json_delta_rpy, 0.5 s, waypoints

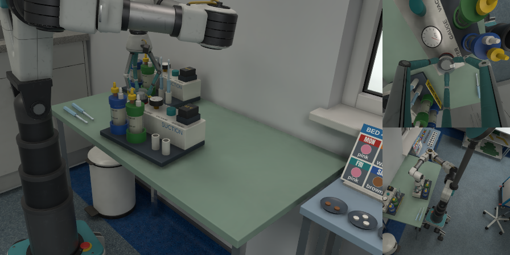R 357 -15 932, 0 0 -100, -73 69 0, 43, tips 0 -28 199, 25 12 199, -23 15 199. Base. Camera -241 -1096 1394, 55 72 -44, 80 -59 3

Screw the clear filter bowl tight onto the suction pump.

{"arm": {"position": {"x": 0.1, "y": 0.4, "z": 0.3}, "rotation": {"roll": 0.0, "pitch": 0.0, "yaw": -0.7}, "grip": 0.29, "thumb": {"thumb_x": 0.0, "thumb_y": -6.2, "thumb_z": 0.1}, "index": {"index_x": 5.1, "index_y": 3.1, "index_z": 0.3}, "middle": {"middle_x": -5.1, "middle_y": 2.5, "middle_z": 0.3}}, "base": {"forward": -0.1, "left": 0.6, "turn_left": 0.0}}
